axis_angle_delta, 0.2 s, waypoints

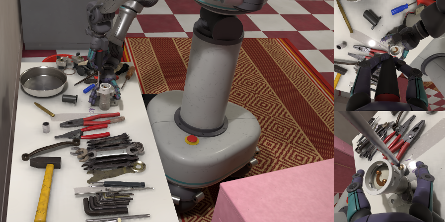R 334 8 46, 18 85 -50, 79 -42 -44, 83, tips 0 -49 96, 8 48 97, -8 48 97. L 355 -13 157, 1 -2 -100, -91 -41 0, 7, tips 0 10 95, 8 -5 94, -8 -12 96. Camera 475 1153 838, -24 -78 -58, -97 21 11

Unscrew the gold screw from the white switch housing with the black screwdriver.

right position: 0.0 0.0 0.0; thumb: 0.0 0.0 0.0; index: 0.0 0.0 0.0; middle: 0.0 0.0 0.0
left position: -0.2 0.0 0.1; rotation: -0.01 0.00 -1.00 29.1; gripper: 0.0; thumb: 0.0 -2.0 -1.2; index: 0.0 0.8 -0.4; middle: 0.0 2.2 -1.3
